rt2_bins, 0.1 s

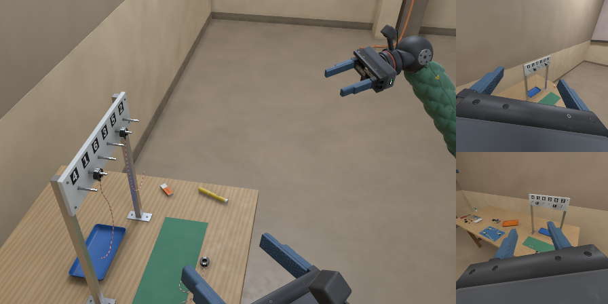R 577 -471 583, 81 55 -18, 58 -79 18, 62. L 683 142 668, 80 -60 -7, -60 -76 -26, 110. Camera 617 432 1077, 19 -75 -63, -97 -25 0

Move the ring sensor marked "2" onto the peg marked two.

0 144 139 124 128 135 124 154 128 128 128 128 128 128 0
